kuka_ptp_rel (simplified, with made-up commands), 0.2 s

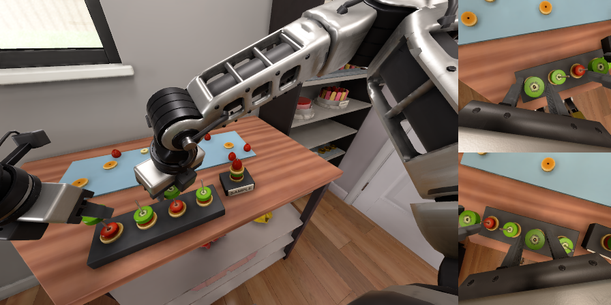R joints 124 19 -112 120 -90 57 70, 386 11 117, 36 22 -91, 53 -85 0, 46. L joints 132 55 -122 137 -93 61 57, 376 158 118, 39 -17 -91, -41 -91 0, 46. Torso joints 319. Base. Camera 122 -31 388, 75 -28 -59, -35 -94 0

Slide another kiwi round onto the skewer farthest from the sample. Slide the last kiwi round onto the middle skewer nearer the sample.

R: PTP_REL {A1 0.18, A2 0.10, A3 0.19, A4 -0.02, A5 0.33, A6 0.16, A7 -0.20}
L: PTP_REL {A1 0.22, A2 0.05, A3 0.21, A4 -0.02, A5 0.40, A6 0.20, A7 -0.15}
